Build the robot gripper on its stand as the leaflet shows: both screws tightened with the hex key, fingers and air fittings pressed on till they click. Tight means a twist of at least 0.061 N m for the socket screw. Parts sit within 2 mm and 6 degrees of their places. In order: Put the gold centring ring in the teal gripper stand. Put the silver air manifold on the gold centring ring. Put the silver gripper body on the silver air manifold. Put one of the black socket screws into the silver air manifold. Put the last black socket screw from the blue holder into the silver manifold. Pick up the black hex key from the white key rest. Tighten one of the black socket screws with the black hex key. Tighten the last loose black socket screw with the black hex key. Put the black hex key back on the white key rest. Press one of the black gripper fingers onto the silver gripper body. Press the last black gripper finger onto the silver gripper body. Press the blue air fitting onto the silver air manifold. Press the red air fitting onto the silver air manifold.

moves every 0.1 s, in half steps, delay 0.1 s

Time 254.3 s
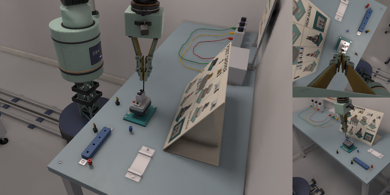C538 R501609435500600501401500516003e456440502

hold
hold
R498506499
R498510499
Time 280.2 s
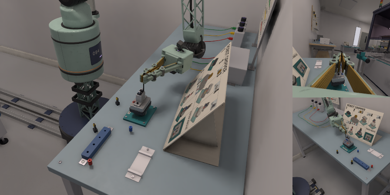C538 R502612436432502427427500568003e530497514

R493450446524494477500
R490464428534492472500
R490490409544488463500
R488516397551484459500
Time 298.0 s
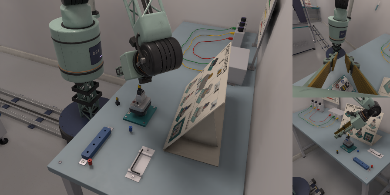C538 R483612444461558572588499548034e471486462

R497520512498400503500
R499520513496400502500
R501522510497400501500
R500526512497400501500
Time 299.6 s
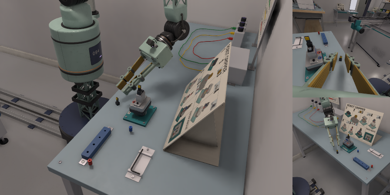C538 R480635450434557450440500580034e510473509

hold
R495510497
R488522493500498500500
R481540486
R477550484500498500500
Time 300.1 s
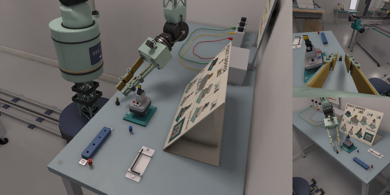C538 R479637449435557450439500579034e510474508

R480546483
R484534488
R490520494
R495512497
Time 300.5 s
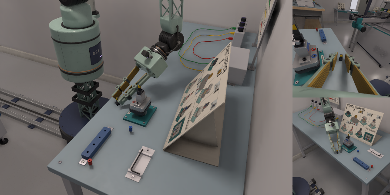C538 R475646446435557450439499579034e512482501

hold
hold
R500500500501500498475
hold
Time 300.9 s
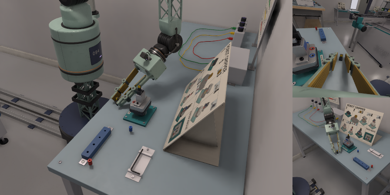C538 R474647445435557450439500579034e512483500

hold
hold
hold
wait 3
R500488500
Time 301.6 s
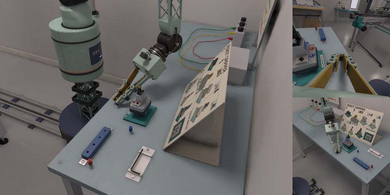C538 R474647445435558450439500579015e512482500

R501476498
R506462499500498500500
R511452497500494500500
R524434496499488502500
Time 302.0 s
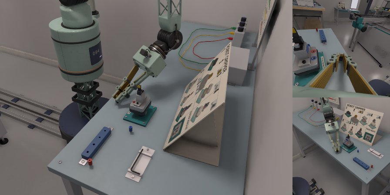C538 R475643445436558450438500579015e510478502

R537422490499482502500
R549416485499478502500
R555418482499474502500
R562422479499470502500
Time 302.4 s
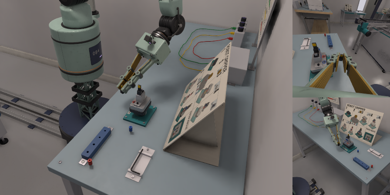C538 R482627443442558442429499570015e504465511

R564428476497466501500
R567446468498464499500
R561468465498464499500
R538494472498476499500
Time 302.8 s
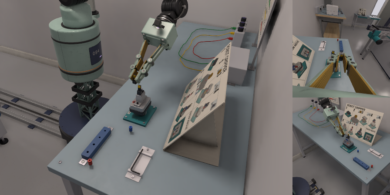C538 R495613438456558431415499553015e497454520

R515512483498488499500
R502516492498494499500
R498510496
R498502499
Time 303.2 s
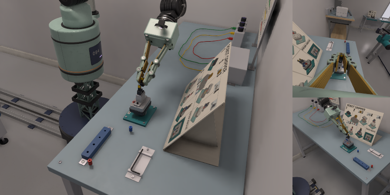C538 R500613433465558426410499543015e496454519

hold
hold
hold
hold
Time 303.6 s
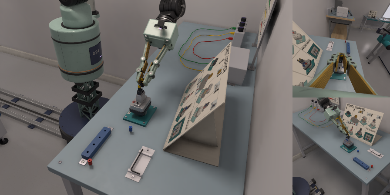C538 R500613433465558426409499542015e496454519

R498502499
R499506497
R498508496
R499510497500498500500
R499510497
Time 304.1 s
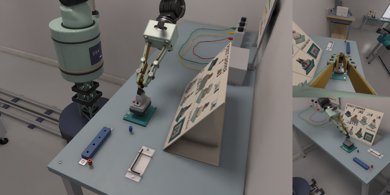C538 R500614433465558426410499543015e497455518

R498510499
R500510500
R500510500
R500510500
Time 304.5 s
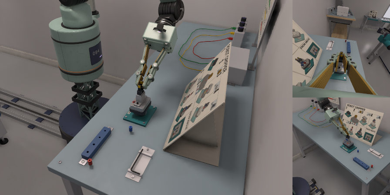C538 R500617432466558426409499542015e498456517

R500510500
hold
R500502500
R500498500
